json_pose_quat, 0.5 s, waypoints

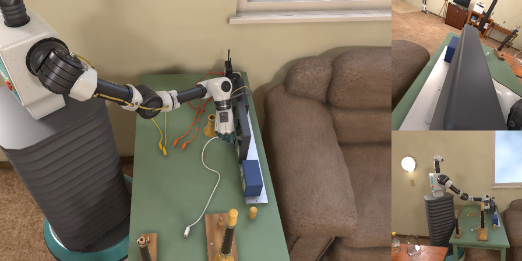R 510 -417 802, 18 -22 -96, -73 -68 2, 5, tips 12 34 106, 18 64 108, 6 45 63, -10 43 56, -22 42 51. Base. Camera -209 -996 1922, 43 48 -76, 76 -65 1
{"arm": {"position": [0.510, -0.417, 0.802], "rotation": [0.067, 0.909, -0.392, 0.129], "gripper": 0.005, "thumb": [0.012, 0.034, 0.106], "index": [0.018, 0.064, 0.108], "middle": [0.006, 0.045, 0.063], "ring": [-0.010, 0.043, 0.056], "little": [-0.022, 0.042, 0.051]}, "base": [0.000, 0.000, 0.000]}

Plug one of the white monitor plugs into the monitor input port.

{"arm": {"position": [0.507, -0.416, 0.802], "rotation": [0.068, 0.909, -0.391, 0.130], "gripper": 0.000, "thumb": [0.022, 0.061, 0.086], "index": [0.024, 0.035, 0.087]}}
